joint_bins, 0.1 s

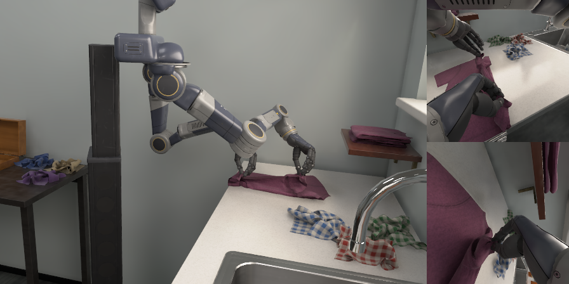R joints 11 58 -68 65 6 -105 54, 581 -184 999, -23 -46 -86, 90 -44 -1, 0, tips 16 38 125, 22 53 126, 8 50 125, -12 47 121, -28 49 109. L joints -4 10 -26 101 32 -72 9, 384 -89 971, -28 -43 -86, -84 55 0, 0, tips 19 -46 121, 23 -60 127, 5 -54 126, -12 -49 121, -28 -50 109. Torso joints 696. Base. Camera -73 -1368 1442, 25 93 -25, 97 -24 5

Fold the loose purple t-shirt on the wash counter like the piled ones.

134 127 127 134 127 123 126 0 128 128 128 128 128 128 128 128 128 128 128 128 128 128 128 126 128 127 127 129 130 131 0 128 128 128 128 128 128 128 128 128 128 128 128 128 128 128 128 128 128 128
